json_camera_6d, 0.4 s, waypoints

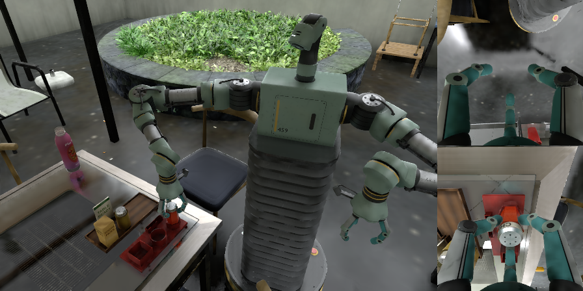R -173 238 1092, 0 82 57, 45 51 -73, 34, tips 0 -24 146, 21 12 146, -23 14 146. L 410 255 863, 0 82 58, 14 -57 81, 70, tips 0 44 147, 37 -21 146, -37 -21 147. Base. Camera 1660, -1 -82 -57
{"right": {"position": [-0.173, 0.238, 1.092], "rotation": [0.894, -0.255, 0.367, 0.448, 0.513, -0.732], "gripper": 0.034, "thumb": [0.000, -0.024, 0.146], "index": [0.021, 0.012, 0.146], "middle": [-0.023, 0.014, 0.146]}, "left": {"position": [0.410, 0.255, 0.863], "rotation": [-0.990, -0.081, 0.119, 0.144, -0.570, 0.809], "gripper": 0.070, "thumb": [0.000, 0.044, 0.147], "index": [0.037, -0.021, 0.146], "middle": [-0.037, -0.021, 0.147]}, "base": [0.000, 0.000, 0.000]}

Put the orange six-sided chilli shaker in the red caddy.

{"right": {"position": [-0.174, 0.249, 1.100], "rotation": [0.894, -0.255, 0.367, 0.447, 0.513, -0.733], "gripper": 0.020, "thumb": [0.000, -0.007, 0.139], "index": [0.001, 0.001, 0.136], "middle": [-0.003, 0.000, 0.136]}, "left": {"position": [0.410, 0.255, 0.863], "rotation": [-0.990, -0.081, 0.119, 0.144, -0.570, 0.809], "gripper": 0.070, "thumb": [0.000, 0.044, 0.147], "index": [0.037, -0.021, 0.147], "middle": [-0.037, -0.021, 0.147]}, "base": [0.000, 0.000, 0.000]}
